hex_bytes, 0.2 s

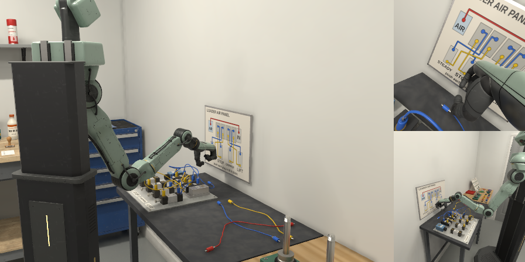R 48 540 1899, 16 94 29, 75 -30 58, 12, tips 22 34 129, 23 78 131, 8 52 89, -13 48 80. Base. Camera 651, 0 19 98, 100 0 0

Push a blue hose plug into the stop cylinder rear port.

71E80E9CD9AAA829FCE4F800800800800800800800800800800800800800800800
